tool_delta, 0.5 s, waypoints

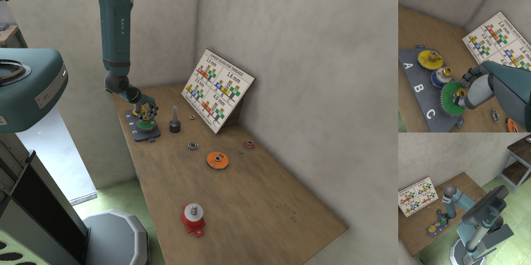R -194 493 682, 0 100 0, 62 0 79, 35, tips 16 20 125, 24 70 125, 6 71 126. Base. Camera 571, 5 64 77, 100 -8 0

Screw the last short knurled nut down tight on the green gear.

R510512499499500497486t499512498i500500500m500500500 B500500500
